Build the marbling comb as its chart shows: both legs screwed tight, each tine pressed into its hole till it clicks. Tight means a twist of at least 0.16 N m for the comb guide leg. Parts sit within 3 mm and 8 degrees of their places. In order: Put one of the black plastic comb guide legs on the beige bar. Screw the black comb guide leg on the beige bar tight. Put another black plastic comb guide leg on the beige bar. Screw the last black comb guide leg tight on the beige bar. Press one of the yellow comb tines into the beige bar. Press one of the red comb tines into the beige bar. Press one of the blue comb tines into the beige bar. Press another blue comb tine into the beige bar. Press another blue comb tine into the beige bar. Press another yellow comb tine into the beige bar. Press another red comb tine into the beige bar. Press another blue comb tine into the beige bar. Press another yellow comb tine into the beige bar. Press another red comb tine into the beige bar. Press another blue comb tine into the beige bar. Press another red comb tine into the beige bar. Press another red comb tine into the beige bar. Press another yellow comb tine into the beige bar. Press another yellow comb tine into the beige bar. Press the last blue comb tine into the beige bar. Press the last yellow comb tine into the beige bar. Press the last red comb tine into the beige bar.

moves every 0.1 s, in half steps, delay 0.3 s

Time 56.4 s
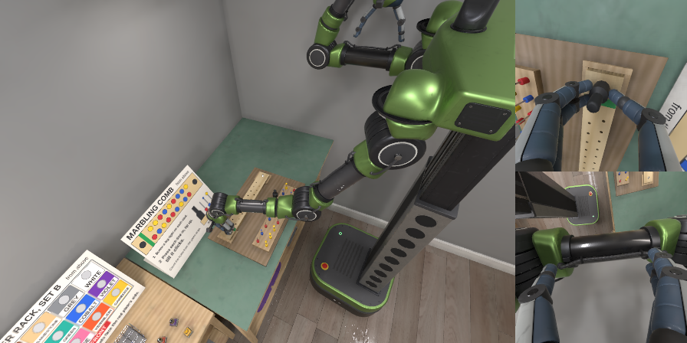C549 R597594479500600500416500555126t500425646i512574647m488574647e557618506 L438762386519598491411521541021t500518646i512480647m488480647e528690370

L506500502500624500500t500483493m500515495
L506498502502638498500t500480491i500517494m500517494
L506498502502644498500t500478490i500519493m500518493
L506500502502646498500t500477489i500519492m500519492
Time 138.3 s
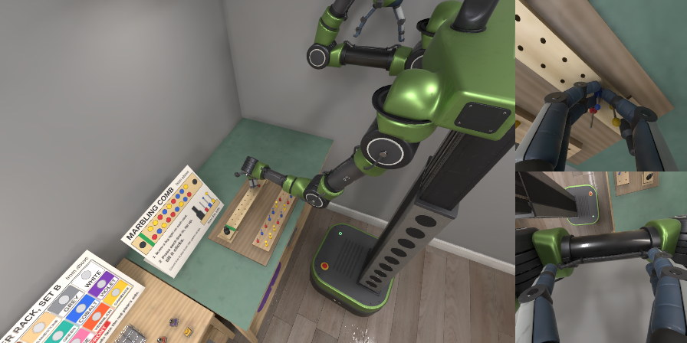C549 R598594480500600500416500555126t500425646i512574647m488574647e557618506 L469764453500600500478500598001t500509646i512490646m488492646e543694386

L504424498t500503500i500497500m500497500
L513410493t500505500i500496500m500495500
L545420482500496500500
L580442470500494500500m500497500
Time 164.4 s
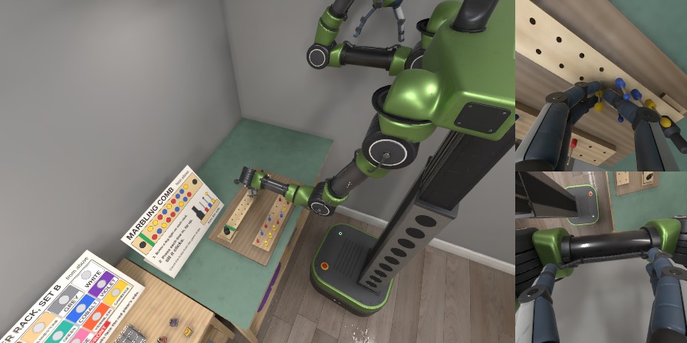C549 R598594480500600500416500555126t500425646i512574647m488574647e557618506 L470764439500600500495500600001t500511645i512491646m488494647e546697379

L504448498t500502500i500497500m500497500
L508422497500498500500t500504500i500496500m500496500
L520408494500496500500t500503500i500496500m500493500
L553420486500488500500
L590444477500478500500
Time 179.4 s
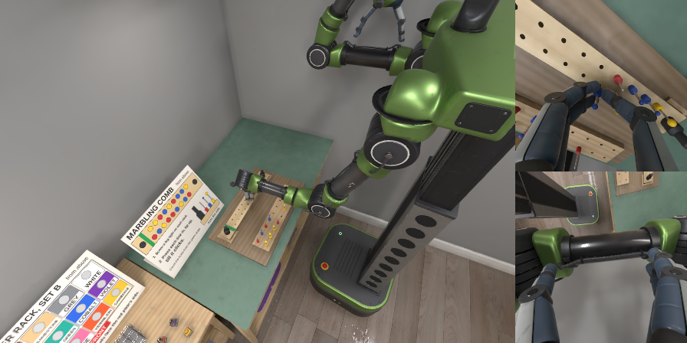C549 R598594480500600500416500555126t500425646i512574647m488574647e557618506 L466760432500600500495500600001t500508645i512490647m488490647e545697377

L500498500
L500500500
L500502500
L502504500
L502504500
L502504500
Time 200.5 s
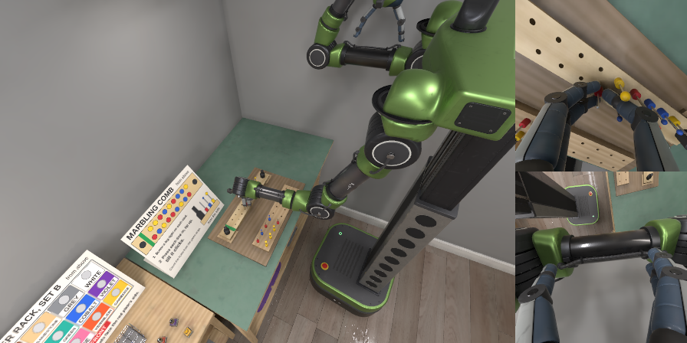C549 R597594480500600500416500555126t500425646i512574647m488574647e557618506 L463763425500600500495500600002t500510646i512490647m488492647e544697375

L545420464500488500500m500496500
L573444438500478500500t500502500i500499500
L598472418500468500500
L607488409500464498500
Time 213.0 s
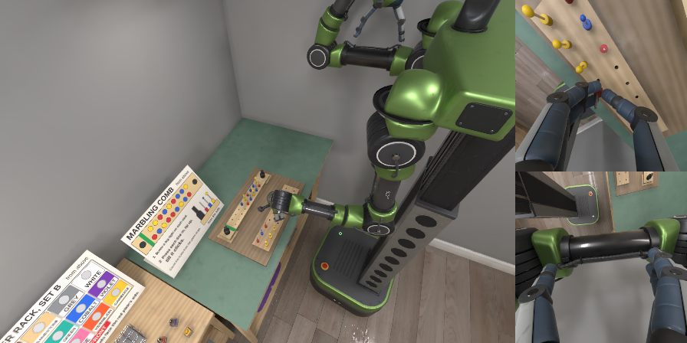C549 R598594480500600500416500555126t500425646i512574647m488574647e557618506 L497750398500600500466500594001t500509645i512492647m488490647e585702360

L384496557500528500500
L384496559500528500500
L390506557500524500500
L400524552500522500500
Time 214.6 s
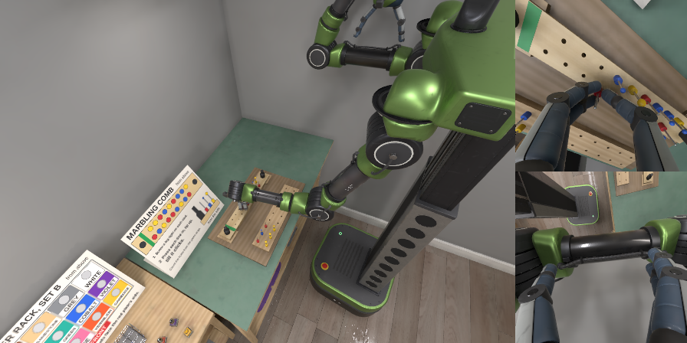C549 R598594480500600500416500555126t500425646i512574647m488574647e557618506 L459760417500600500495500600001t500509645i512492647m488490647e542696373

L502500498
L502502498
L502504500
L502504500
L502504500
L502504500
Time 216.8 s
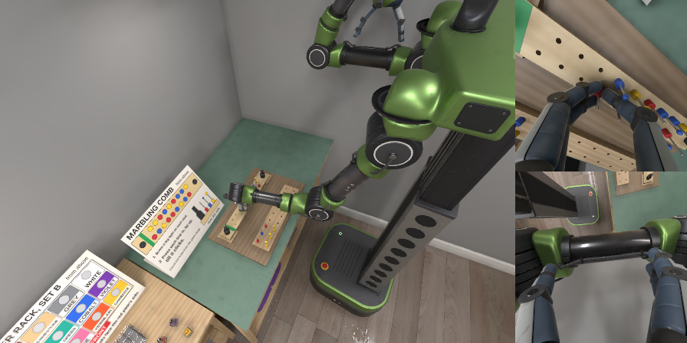C549 R598594480500600500416500555126t500425646i512574647m488574647e557618506 L459764418500600500495500600001t500510646i512493647m488491647e542696373

L502448496t500505500i500494500m500496500
L507420493500498500500t500505500i500493500m500495500
L517408485500494500500i500495501
L545422460500486500500i500498500
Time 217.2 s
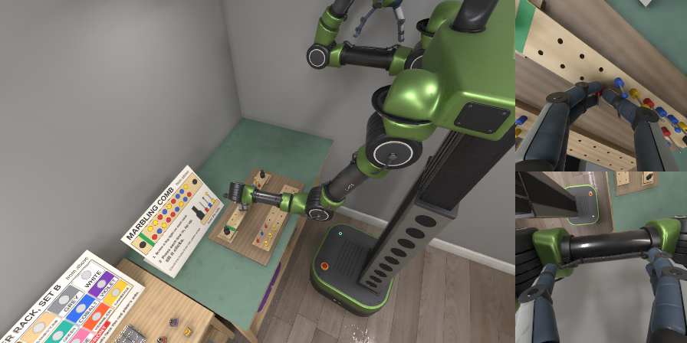C549 R597594480500600500416500555126t500425646i512574647m488574647e557618506 L459761417500600500495500600004t500512645i512490646m488490646e542696373

L573448432500478500500
L595474412500470498500
L605488403500464498500
L601500408500464498500
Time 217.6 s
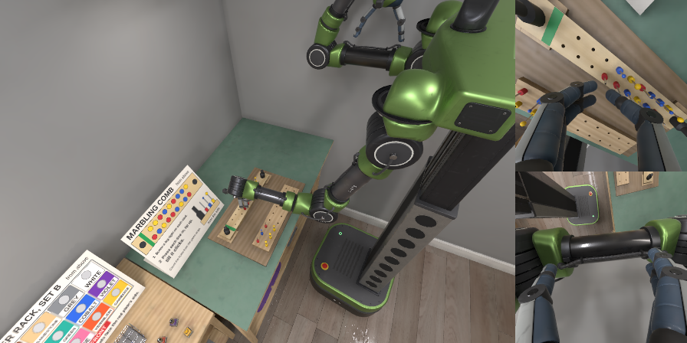C549 R597594480500600500416500555126t500425646i512574647m488574647e557618506 L464748412499600500489500599012t500515645i512486646m488486646e549699370

L590508417498468500500
L569522436498478500500
L549530456498484500500
L528526474
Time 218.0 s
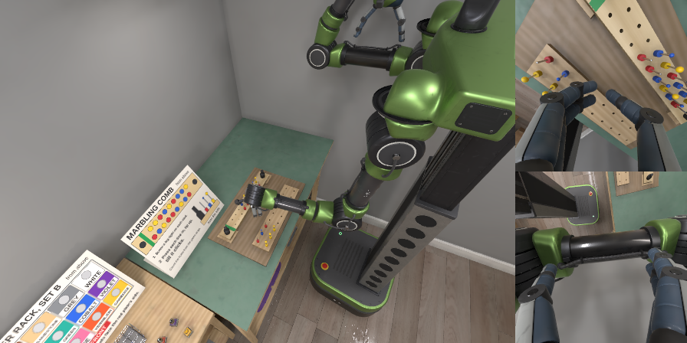C549 R598594479500600500416500555126t500425646i512574647m488574647e557618506 L479747398500600501471499596012t500515645i512486646m488486646e569703364

hold
hold
hold
L502500500
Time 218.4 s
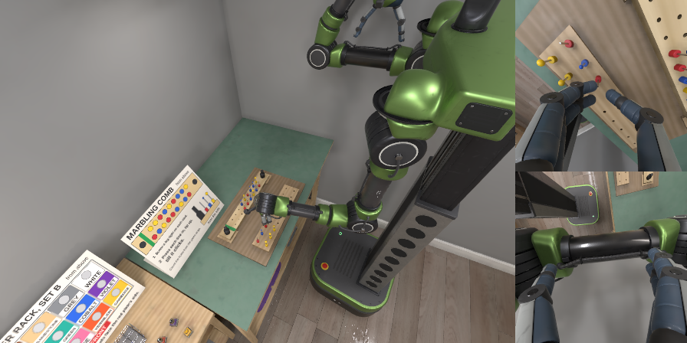C549 R598594480500600500416500555126t500425646i512574647m488574647e557618506 L485751392500600500464500593012t500515645i512486646m488486646e577703363

hold
L502508500t500501500i500498500m500499500
L502526500
L502546500
L502562500
L502562500
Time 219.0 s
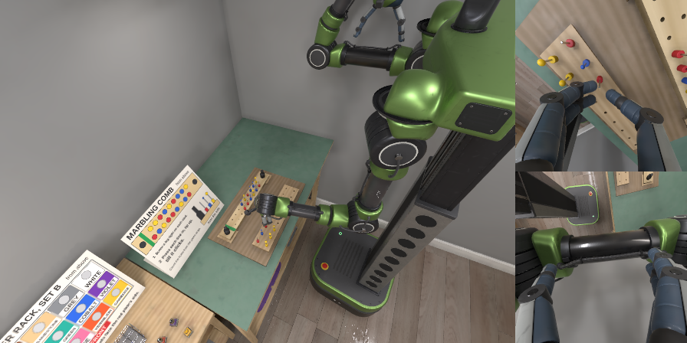C549 R598594480500600500416500555126t500425646i512574647m488574647e557618506 L485752392500600500464500593013t500516645i512485646m488485646e577703363

L502554498
L502536498
L502520498
hold
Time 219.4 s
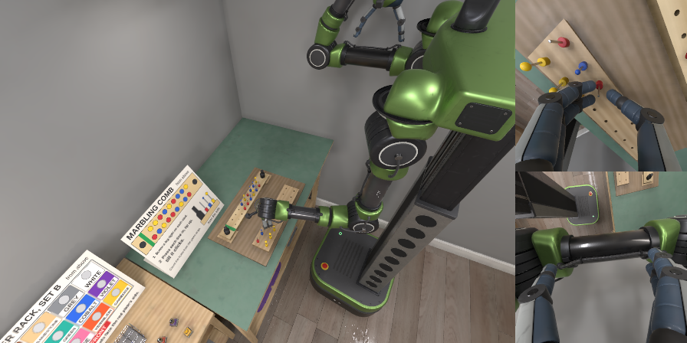C549 R598594480500600500416500555126t500425646i512574647m488574647e557618506 L485761392500600500464500593014t500516645i512484646m488485646e577703363

hold
hold
hold
Lt500495500i500504500m500504500
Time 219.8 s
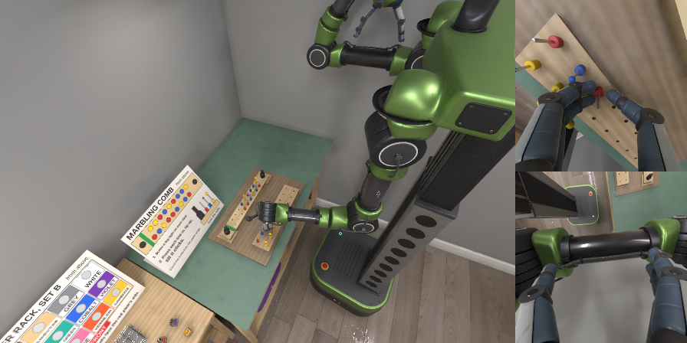C549 R598594480500600500416500555126t500425646i512574647m488574647e557618506 L485765392500600500464500593014t500516645i512484646m488485646e577703363

hold
Li500504500m500505500
Lt500495500i500505500m500505500
Lt500495500m500505500
Lt500501500i500505500m500501500
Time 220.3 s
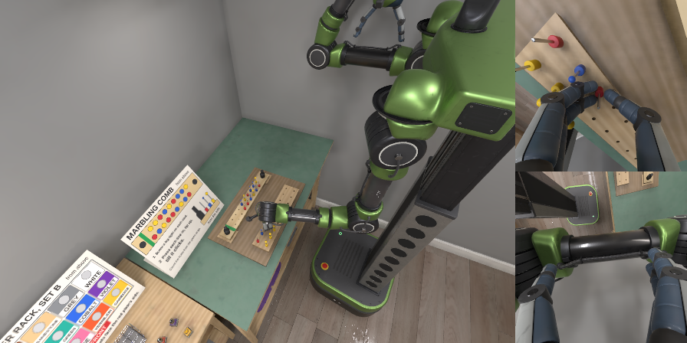C549 R598594480500600500416500555126t500425646i512574647m488574647e557618506 L485765392500600500464500593007t500512645i512488646m488488646e577703363

L502488500t500498499i500501499m500502499
L502472500t500495497i500503498m500504498
L502446500t500494498i500501499m500503499
L500420500t500496498m500502499
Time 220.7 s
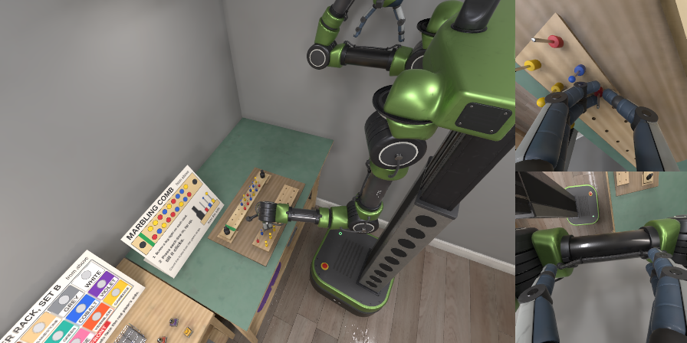C549 R598594480500600500416500555126t500425646i512574647m488574647e557618506 L485765392500600500464500593004t500511646i512491647m488490647e577703363

L485408511500502500500t500497499
L456412532500506500500i500503499
L426434554500510498500m500503499
L401460572500512498500
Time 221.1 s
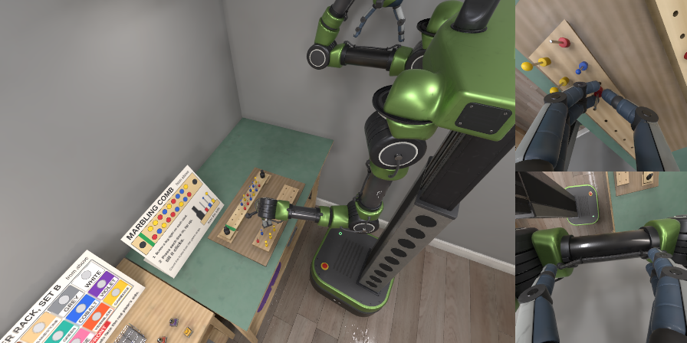C549 R598594480500600500416500555126t500425646i512574647m488574647e557618506 L485755392499600500464500593002t500509645i512490647m488491647e577703363

L388480581500514498500
L384492583502514500500
L386504581502514502500
L394520579502512502500t500496499
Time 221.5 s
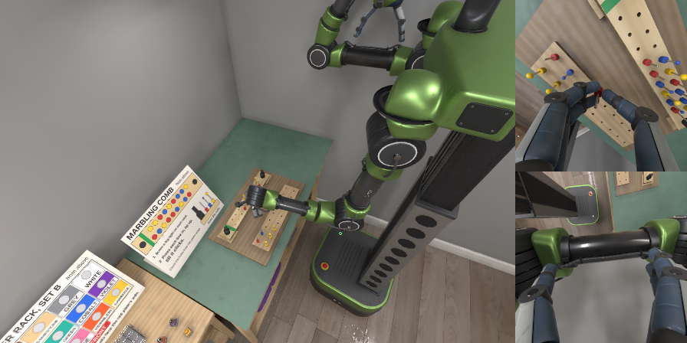C549 R598594480500600500416500555126t500425646i512574647m488574647e557618506 L471747402501600499470501595002t500510645i512490646m488491646e560702366

L417540563500510502500
L449560540i500504499
L477566518m500503499
L494560504
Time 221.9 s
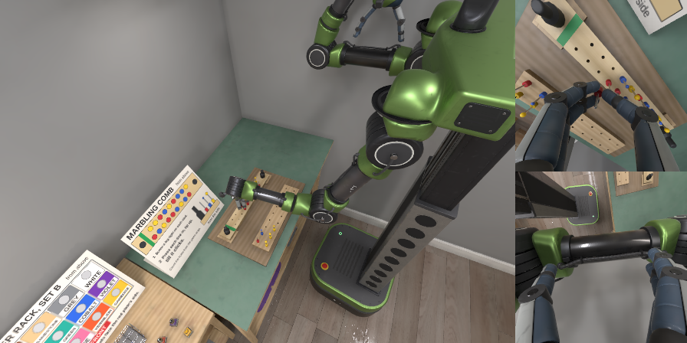C549 R597594480500600500416500555126t500425646i512574647m488574647e557618506 L454749415501600500477500597002t500509645i512490646m488491647e541696373

L502540500
L502522498t500497499i500502499
Lm500502499
hold
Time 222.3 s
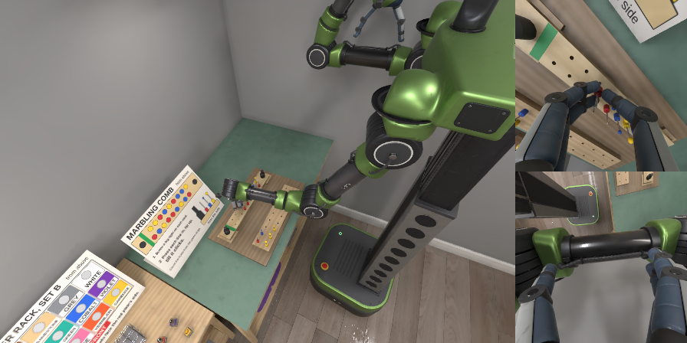C549 R598594480500600500416500555126t500425646i512574647m488574647e557618506 L451759417500600500478501598001t500509645i512490647m488491647e537694375

hold
hold
hold
L504498500
L504500502
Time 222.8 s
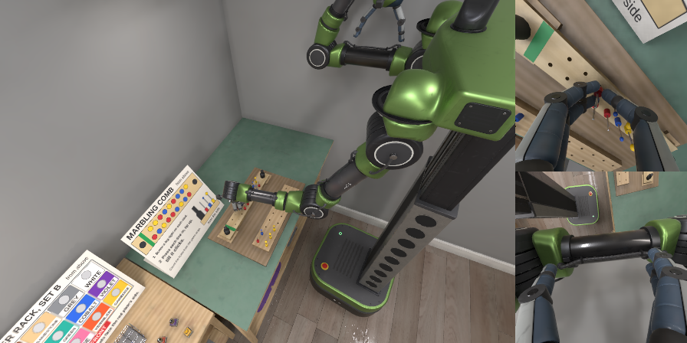C549 R598594480500600500416500555126t500425646i512574647m488574647e557618506 L451760417500600500478500598002t500509645i512490647m488491646e537694374

L502502502
hold
L502504500
L502504500
L502504500
L502504500
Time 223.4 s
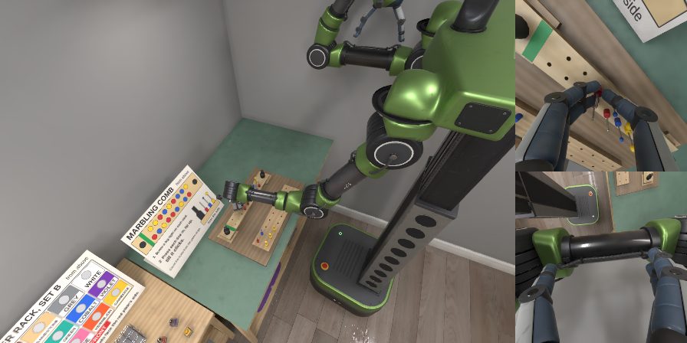C549 R598594480500600500416500555126t500425646i512574647m488574647e557618506 L451761417500600500478500598002t500509645i512490647m488491646e537694375

L502506500
L502510500
L502514498
L502514498
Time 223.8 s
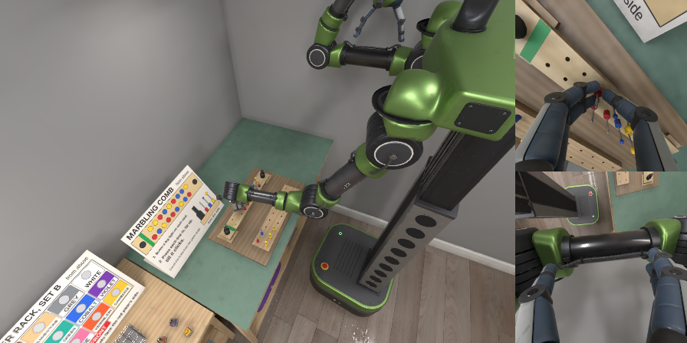C549 R598594480500600500416500555126t500425646i512574647m488574647e557618506 L451762417500600500478500598002t500509645i512490647m488491646e537694375

L502512498
L502508500
hold
L502498498i500503499m500503499
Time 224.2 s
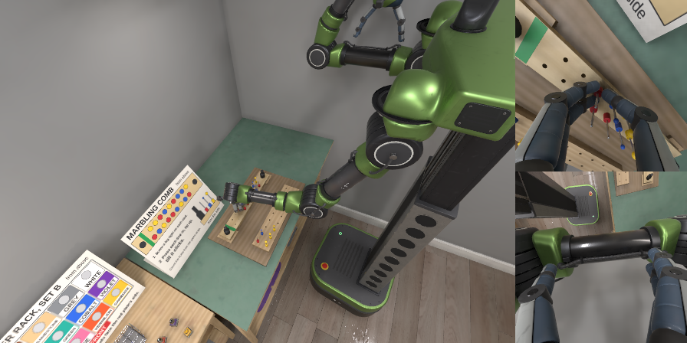C549 R598594480500600500416500555126t500425646i512574647m488574647e557618506 L451764417500600500478500598002t500509645i512490647m488491646e537694375

hold
hold
Lt500496498
hold
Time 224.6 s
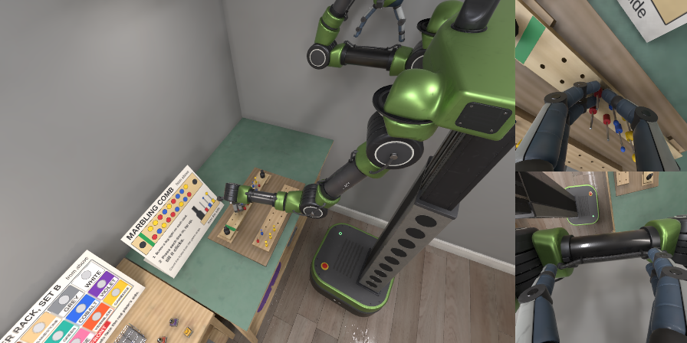C549 R598594480500600500416500555126t500425646i512574647m488574647e557618506 L451764417500600500478500598001t500509645i512490646m488491646e536694375

hold
L502496498i500502499
L502492498t500499499i500500499m500500499
L502474498t500503500i500497500m500497500
L502450498t500505500i500496500m500495500
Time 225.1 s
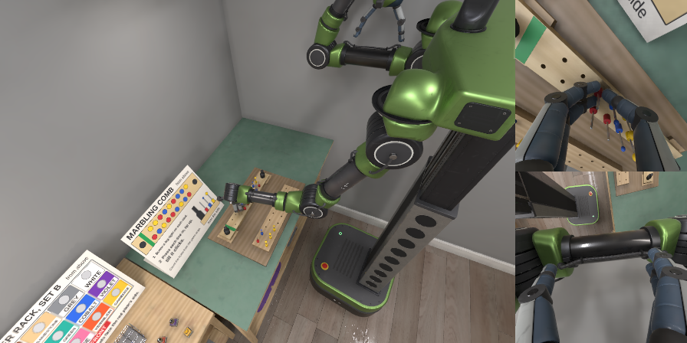C549 R598594480500600500416500555126t500425646i512574647m488574647e557618506 L451764417500600500478500598001t500510645i512491646m488491646e537694375

L504422498t500505500i500496501m500495501
L513410493
L540420475500496500500t500501500
L571442454500494500500
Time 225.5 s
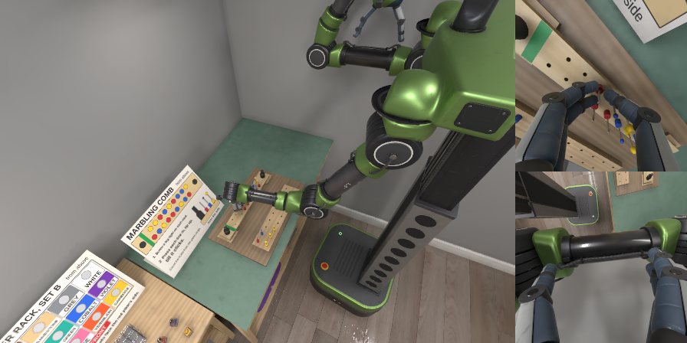C549 R597594480500600500416500555126t500425646i512574647m488574647e557618506 L451760417500600500478500598008t500513645i512488646m488488646e537694374

L597468436500492498500
L611484429500490498500
L614494425500490498500
L614498425500488500500
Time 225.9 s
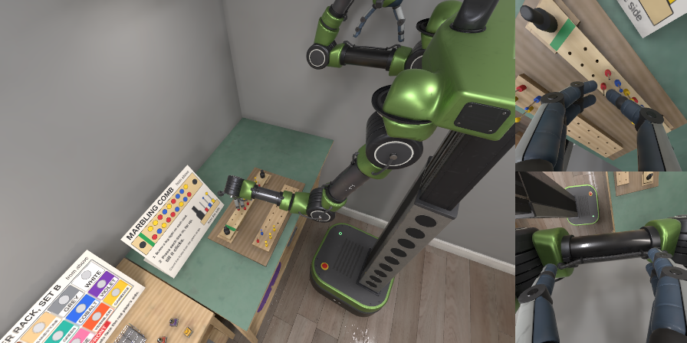C549 R597594480500600500416500555126t500425646i512574647m488574647e557618506 L459747412499600500476500597012t500515645i512486647m488486647e547698371

L614500425500490500500
L612500425500490498500
L605504429500490498500
L593510438
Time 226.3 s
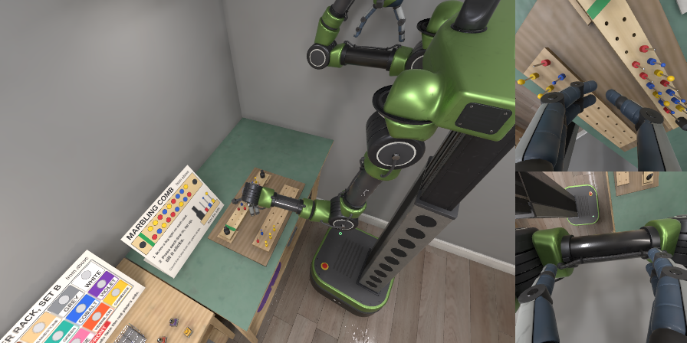C549 R598594479500600500416500555126t500425646i512574647m488574647e557618506 L477747399499600500470499595012t500515645i512486647m488486647e567702365

L572522452498494500500
L552530468
L529526482
hold
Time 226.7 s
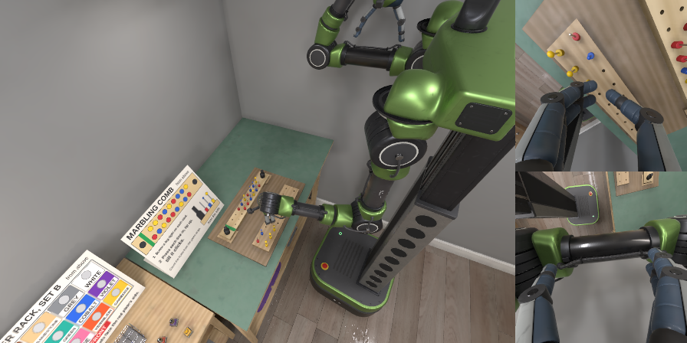C549 R598594480500600500416500555126t500425646i512574647m488574647e557618506 L492748389500600501466499594012t500515645i512486647m488486647e583702362

hold
hold
hold
hold
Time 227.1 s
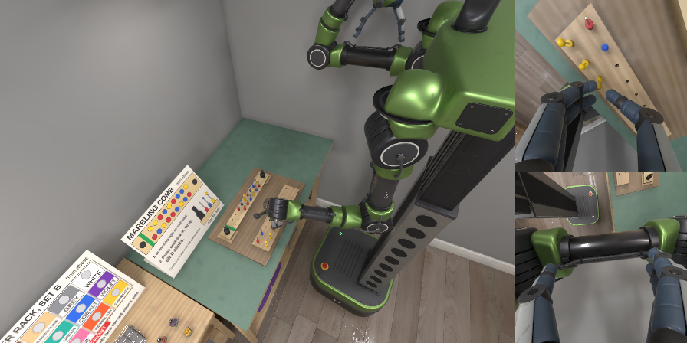C549 R598594480500600500416500555126t500425646i512574647m488574647e557618506 L495752387500600500465500594012t500515645i512486647m488486647e588702362

L504516498t500501500i500498500m500499500
L502534498
L502554498i500499500m500499500
L502564500
L502558500
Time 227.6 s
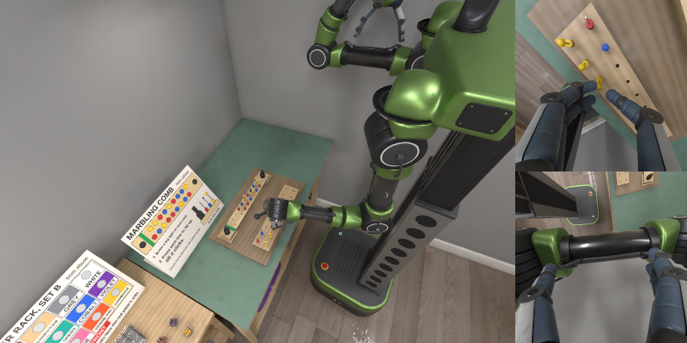C549 R598594480500600500416500555126t500425646i512574647m488574647e557618506 L495754387500600500465500594014t500516645i512485647m488485647e588702362

L502546500502500500500
L502528500
hold
hold
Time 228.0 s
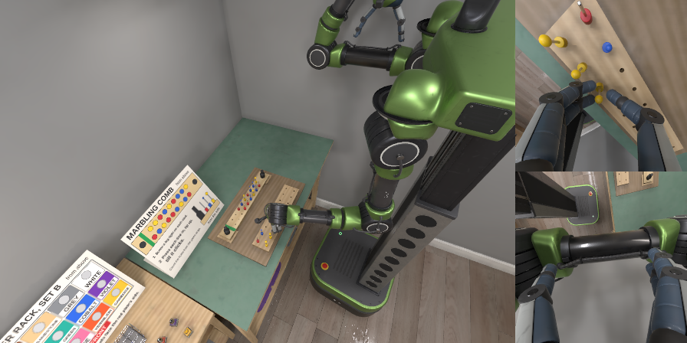C549 R598594480500600500416500555126t500425646i512574647m488574647e557618506 L495763387500600500465500594014t500516645i512484647m488485647e588702362

hold
hold
Lt500496500i500506500m500505500
hold
Lt500495500i500506500m500505500
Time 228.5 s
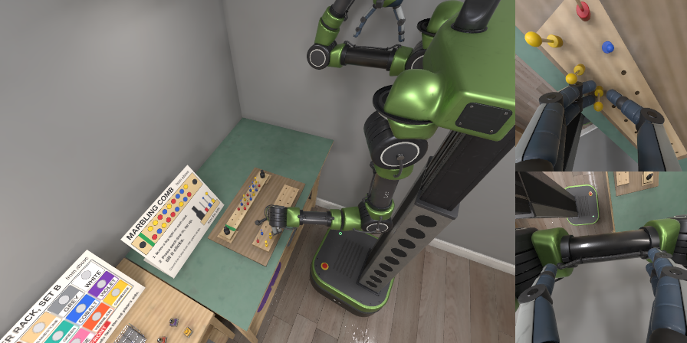C549 R598594480500600500416500555126t500425646i512574647m488574647e557618506 L495765387500600501465500594014t500516645i512484647m488485647e588702362

Lt500495500i500506500m500506500
Lt500495500i500506500m500506500
Lt500499500i500502499m500501499
Lt500497498i500504498m500503498
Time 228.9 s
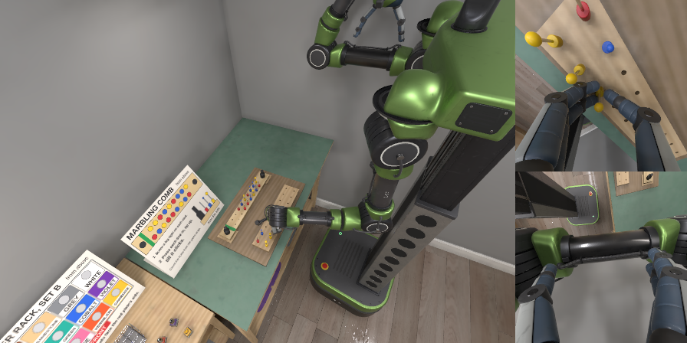C549 R598594480500600500416500555126t500425646i512574647m488574647e557618506 L495765387500600501465500594004t500511646i512490647m488490647e588702362

Lt500495497
L500490500i500505498m500504499
L500474500
L500450500
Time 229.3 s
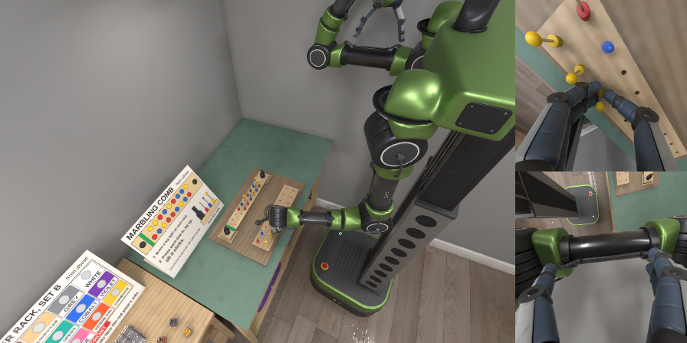C549 R598594480500600500416500555126t500425646i512574647m488574647e557618506 L495765387500600501465500594002t500511645i512492647m488491647e588702362

L502426498
L491414507500502500500
L465412519500508500500
L437428537500514500500
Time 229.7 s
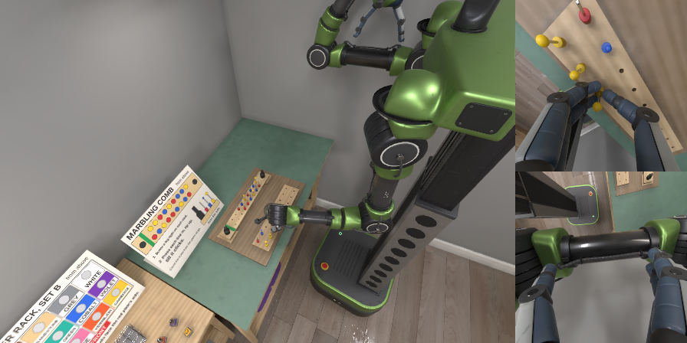C549 R598594480500600500416500555126t500425646i512574647m488574647e557618506 L495759387500600501465499594001t500510645i512492647m488492647e588702362

L412454551500520498500
L396478558500524498500
L391490563500526500500
L389494565500526500500
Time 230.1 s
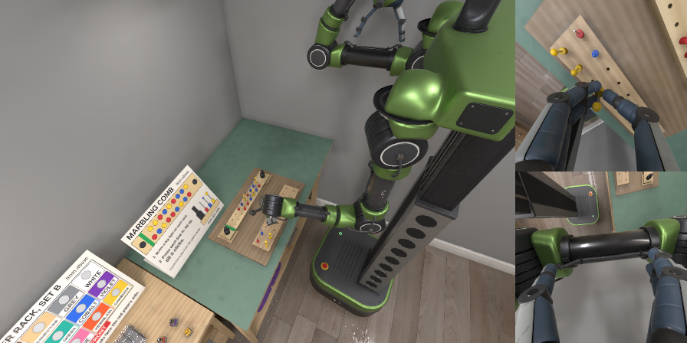C549 R598594480500600500416500555126t500425646i512574647m488574647e557618506 L487747391500600500470500596001t500510645i512492647m488492647e578703363

L389496565500526500500
L393508563500524500500
L402526558500522502500
L425546544500516502500
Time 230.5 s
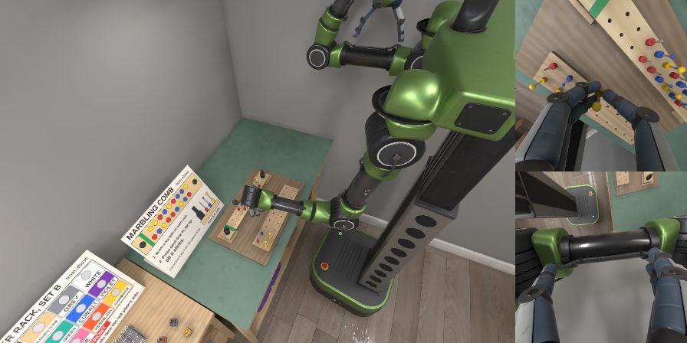C549 R597594480500600500416500555126t500425646i512574647m488574647e557618506 L472746400501600500482500598001t500510645i512492647m488492647e562702365

L456562528
L481564512
L496554502
L502536500
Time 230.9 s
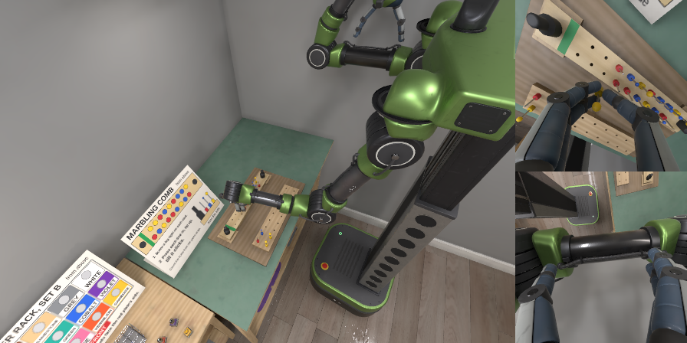C549 R597594480500600500416500555126t500425646i512574647m488574647e557618506 L456752410501600499494501600001t500510645i512492647m488492647e541696371

hold
L502508500
hold
hold
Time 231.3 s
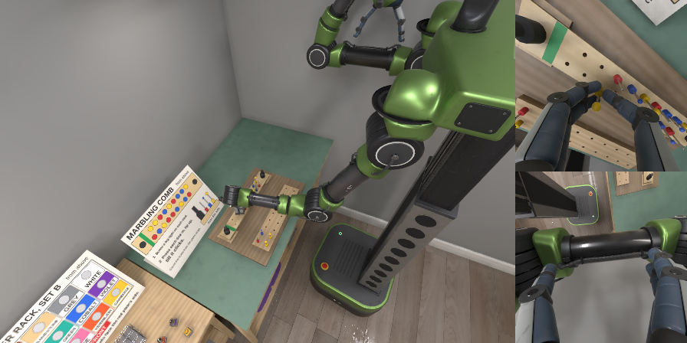C549 R598594479500600500416500555126t500425646i512574647m488574647e557618506 L455760410500600500495500600001t500510645i512492647m488492647e540696372

hold
hold
L504498498
hold
L504502498
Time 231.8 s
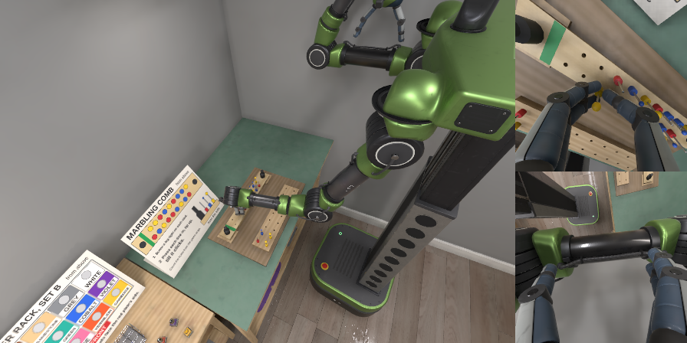C549 R597594480500600500416500555126t500425646i512574647m488574647e557618506 L455760410500600500495500600001t500510645i512492647m488492647e540696372

L502504498
L502504498
L502504498
L502504500
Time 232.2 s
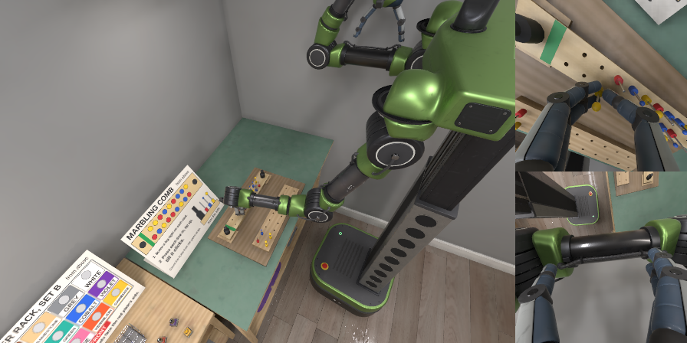C549 R598594480500600500416500555126t500425646i512574647m488574647e557618506 L456761410500600500495500600001t500510645i512492647m488492647e540696372

L502506500
L502508500
L502510500
L502512500
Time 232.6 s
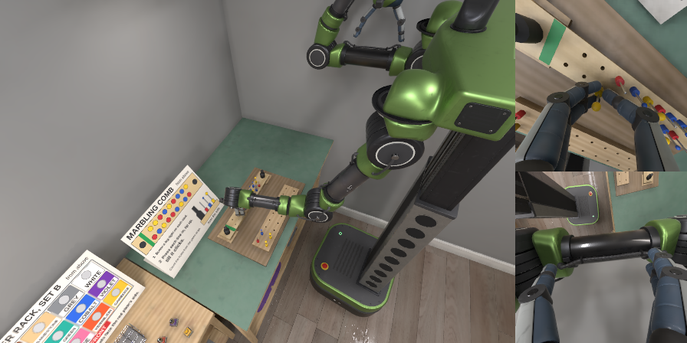C549 R598594480500600500416500555126t500425646i512574647m488574647e557618506 L455762410500600500495500600001t500510645i512492647m488492647e540696372

L502512500
L502510500
L502508498
L502508498
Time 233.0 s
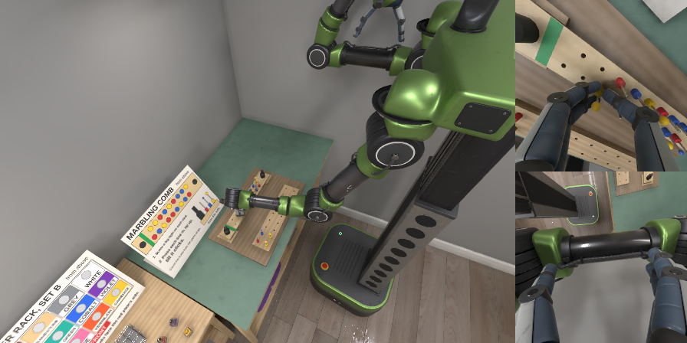C549 R598594480500600500416500555126t500425646i512574647m488574647e557618506 L455764410500600500495500600001t500510645i512492647m488492647e540696372

L502498498
hold
hold
hold
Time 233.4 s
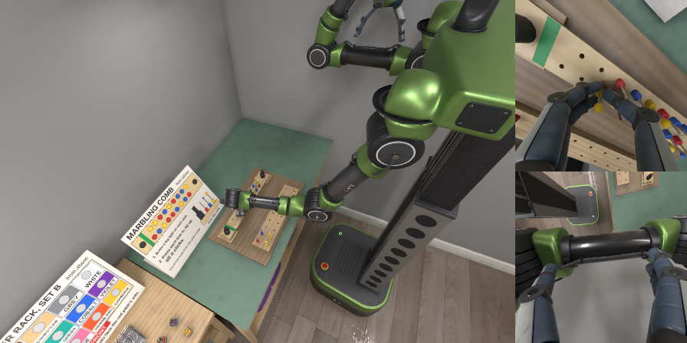C549 R598594480500600500416500555126t500425646i512574647m488574647e557618506 L455764410500600500495500600001t500511645i512493647m488493647e539695372

hold
hold
L502496498t500495499
L502492498t500498499i500501499m500500499
L502472498t500502500i500496500m500496500
